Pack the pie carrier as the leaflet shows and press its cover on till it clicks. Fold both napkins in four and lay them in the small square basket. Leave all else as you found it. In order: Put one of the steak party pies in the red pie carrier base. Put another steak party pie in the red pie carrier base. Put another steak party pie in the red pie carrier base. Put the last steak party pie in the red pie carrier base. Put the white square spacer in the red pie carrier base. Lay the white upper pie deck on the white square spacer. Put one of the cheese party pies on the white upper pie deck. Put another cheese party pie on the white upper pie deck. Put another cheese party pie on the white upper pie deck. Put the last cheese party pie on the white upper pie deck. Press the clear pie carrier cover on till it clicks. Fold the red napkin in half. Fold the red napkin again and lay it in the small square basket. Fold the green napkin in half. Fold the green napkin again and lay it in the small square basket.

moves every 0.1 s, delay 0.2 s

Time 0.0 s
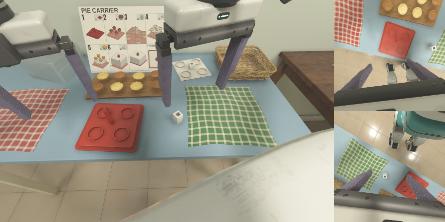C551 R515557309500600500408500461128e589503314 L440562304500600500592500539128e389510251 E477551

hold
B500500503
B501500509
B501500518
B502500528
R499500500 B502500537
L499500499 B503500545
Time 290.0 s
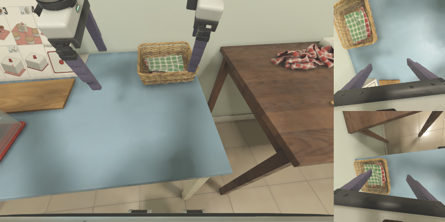C552 R520558354497595530483529406128e585504293 L451562339498597526506526404128e391521287 E500552

done
